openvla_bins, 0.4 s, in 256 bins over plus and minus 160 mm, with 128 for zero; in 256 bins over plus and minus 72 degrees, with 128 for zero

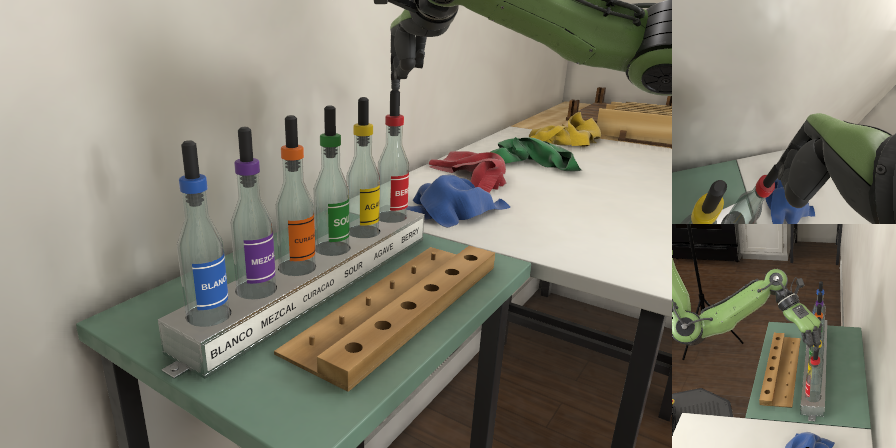R 96 -219 897, -11 80 59, -7 -60 80, 0, tips 21 44 81, 17 50 125, 6 43 75, -10 41 67. Base. Camera 1237, -1 -92 -38

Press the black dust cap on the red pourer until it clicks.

127 118 124 128 130 128 0 128 128 128 128 127 127 128 128 128 128 128 128 128 128 128
